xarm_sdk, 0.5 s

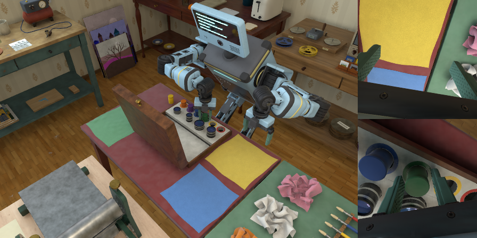R 426 69 53, 0 1 -100, -62 78 1, 43. L 481 419 203, 1 0 -100, 5 100 0, 110. Base. Camera 1316 864 1126, -49 -56 -67, -72 69 -4
right.set_servo_cartesian([426.4, 69.4, 52.8, 179.6, 0.3, -141.4])
right.set_gripper_position(329)
left.set_servo_cartesian([481.1, 419.4, 202.5, -179.8, 0.4, 177.0])
left.set_gripper_position(850)
base.move(0.0, 0.0, 0.0)

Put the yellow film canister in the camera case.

right.set_servo_cartesian([425.2, 57.7, 105.1, 179.6, 0.3, -141.9])
right.set_gripper_position(399)
base.move(0.0, 0.1, 0.0)
